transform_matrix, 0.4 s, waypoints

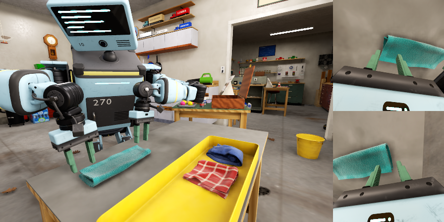R 526 -171 64, -6 11 -99, 39 -91 -12, 45. L 422 53 65, 6 -11 -99, 47 -87 13, 45. Base. Camera 1040 -160 302, -86 47 -18, 48 87 -2
right matrix: 0.920 0.387 -0.058 0.526 0.391 -0.914 0.109 -0.171 -0.011 -0.123 -0.992 0.064; gripper: 0.045
left matrix: 0.879 0.473 0.064 0.422 0.477 -0.872 -0.108 0.053 0.004 0.125 -0.992 0.065; gripper: 0.045
base: 0.000 0.000 0.000

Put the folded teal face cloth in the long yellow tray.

right matrix: 0.881 0.468 -0.071 0.534 0.473 -0.875 0.103 -0.162 -0.014 -0.125 -0.992 0.023
left matrix: 0.879 0.473 0.061 0.419 0.477 -0.872 -0.107 0.055 0.003 0.123 -0.992 0.024
